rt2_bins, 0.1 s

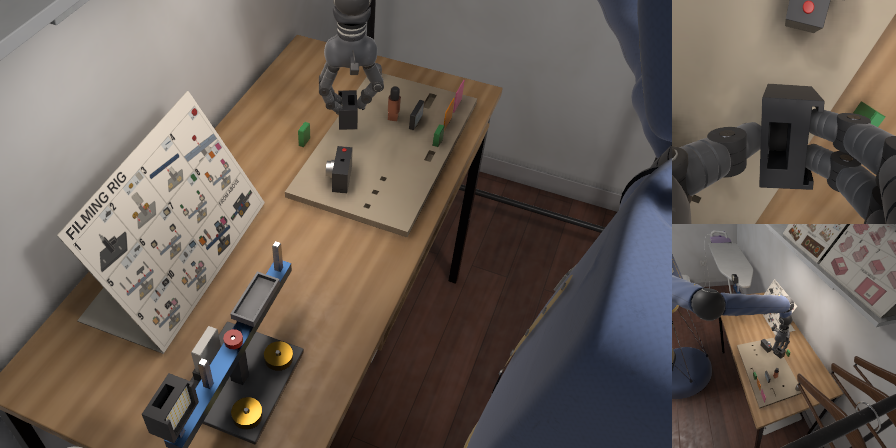R 838 -452 133, 1 0 -100, 76 65 0, 28, tips 0 -26 176, 15 25 177, -15 25 178. Base. Camera 21 590 1156, 43 -52 -73, -77 -64 0

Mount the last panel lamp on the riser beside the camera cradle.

0 124 137 130 129 128 142 233 128 128 128 128 128 128 128 128 128 128 128 128
